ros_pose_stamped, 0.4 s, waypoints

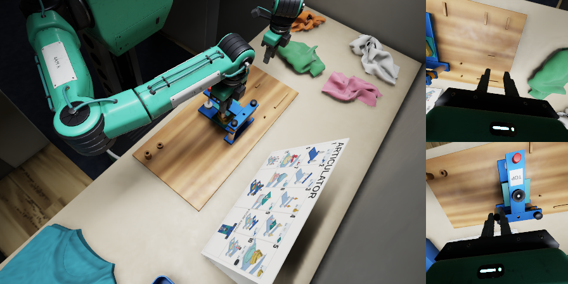R 563 -59 978, -1 -1 -100, 0 100 -1, 14. L 534 252 951, 0 1 -100, -1 100 1, 31. Base. Camera 805 -487 1612, -26 42 -87, 77 63 7
right_pose: {position: {x: 0.5627, y: -0.0593, z: 0.9778}, orientation: {x: -0.002, y: -1.000, z: 0.004, w: 0.003}}
right_gripper: {position: 0.0136}
left_pose: {position: {x: 0.5340, y: 0.2522, z: 0.9510}, orientation: {x: 0.007, y: -1.000, z: -0.003, w: 0.000}}
left_gripper: {position: 0.0309}
base: {forward: 0.0000, left: 0.0000, turn_left: 0.000}

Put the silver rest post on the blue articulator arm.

right_pose: {position: {x: 0.6012, y: -0.0061, z: 0.9872}, orientation: {x: -0.002, y: -1.000, z: 0.002, w: -0.001}}
right_gripper: {position: 0.0000}
left_pose: {position: {x: 0.5338, y: 0.2526, z: 0.9507}, orientation: {x: 0.007, y: -1.000, z: -0.002, w: 0.000}}
